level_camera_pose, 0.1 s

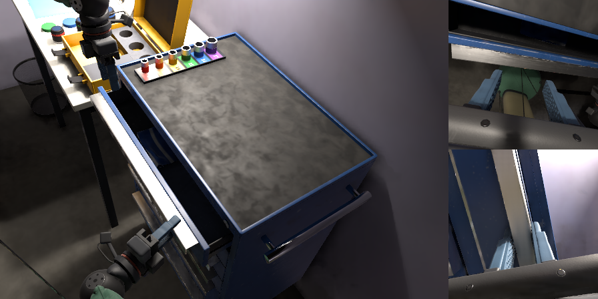R -46 772 435, 63 0 77, 0 -100 0, 24. L -241 622 762, 12 98 -17, 54 -20 -82, 60. Base. Camera 1688, 7 75 66, 100 -9 0
R488693359563500577500400500024 L440656441512598483554480418060 B500500500

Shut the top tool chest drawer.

R497693364564500577500400500012
